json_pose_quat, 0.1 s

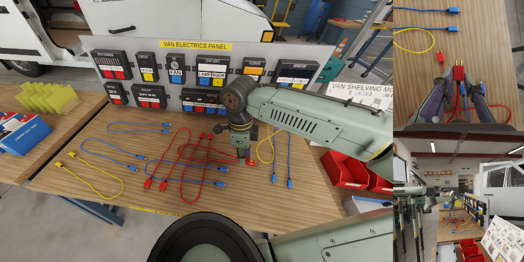R 541 -107 107, -5 -25 -97, -98 21 0, 22. Base. Head 8 46. Camera 235 12 531, 69 10 -72, 15 -99 0
{"arm": {"position": [0.541, -0.107, 0.107], "rotation": [0.100, 0.624, -0.771, 0.084], "gripper": 0.022}, "base": [0.000, 0.000, 0.000], "head": [0.146, 0.802]}

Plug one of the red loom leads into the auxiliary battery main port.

{"arm": {"position": [0.552, -0.064, 0.147], "rotation": [0.097, 0.680, -0.722, 0.089], "gripper": 0.000}}
